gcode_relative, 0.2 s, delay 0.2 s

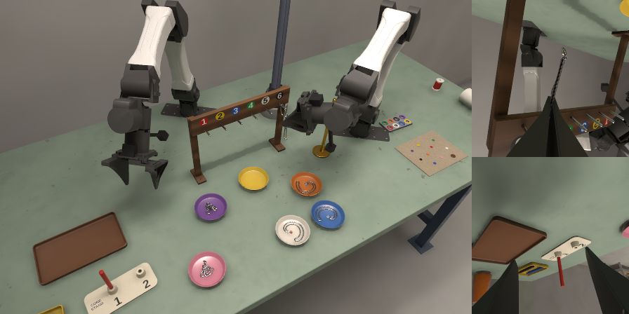R 490 -293 113, 59 0 -81, -1 100 -2, 75. L 244 50 152, -28 -92 -29, 96 -29 0, 2. Camera 989 42 789, -68 -12 -73, -18 98 0

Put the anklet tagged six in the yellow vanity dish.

T2 G91 G1 X24.5 Y8.9 Z16.4 A4.5 B-1.2 C2.5 S0.0
